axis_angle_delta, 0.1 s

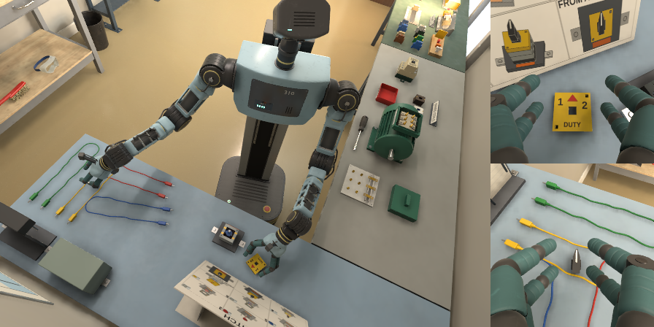R 432 -641 110, 11 -69 -71, -99 -16 0, 34, tips 19 -25 131, 19 25 131, -19 25 131, -19 -25 131. L 612 47 56, 55 -49 -67, -67 -74 0, 72, tips 19 44 131, 19 -43 131, -19 -44 131, -19 44 131. Base. Camera 869 -59 1119, -53 -1 -85, -17 98 10

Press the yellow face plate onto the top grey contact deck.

right position: -0.5 -2.4 -3.2; rotation: -0.15 -0.09 -0.98 2.7; gripper: 3.4; index: 0.0 0.0 0.0; middle: 0.0 0.0 0.0; ring: 0.0 -0.1 0.0
left position: 0.0 0.0 0.0; gripper: 7.2; thumb: 0.0 0.0 0.0; index: 0.0 0.0 0.0; middle: 0.0 0.0 0.0; ring: 0.0 0.0 0.0
base: 0.0 0.0 0.0
